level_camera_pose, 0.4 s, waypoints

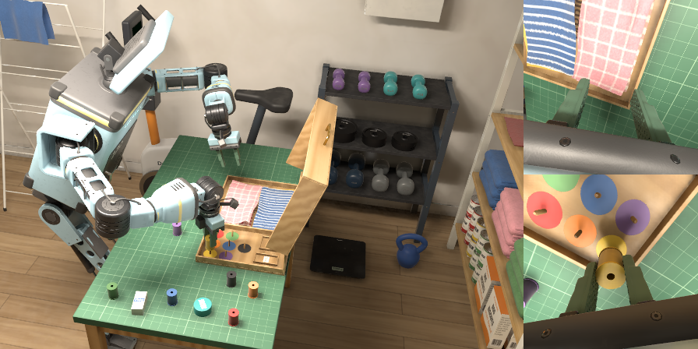R -118 1207 1337, 0 100 1, 58 1 -82, 29. L -66 1125 1680, 25 97 -4, -95 25 16, 50. Base. Camera 1280, 3 57 82, 100 -4 0
R470802584500600501558501418029 L483781670525597496405525516050 B500500500

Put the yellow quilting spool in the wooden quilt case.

R470803584500600501558501418027
